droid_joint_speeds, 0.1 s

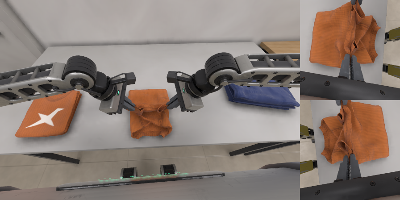R joints 82 57 -96 133 -105 58 -16, 335 -99 912, 13 41 -90, 99 4 16, 4. L joints 68 45 -80 129 -108 69 -18, 339 51 911, 9 -42 -90, -98 13 -16, 5. Torso joints 411. Base. Head -4 55. Camera 112 -5 1273, 57 -4 -82, -7 -100 0

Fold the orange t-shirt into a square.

[-0.16, 0.11, -0.11, 0.27, -0.40, -0.06, 0.02, 0.94, -0.17, 0.06, -0.13, 0.26, -0.40, -0.06, 0.11, 0.94, 0.000, 0.000, 0.000, 0.00, 0.00, 0.00]
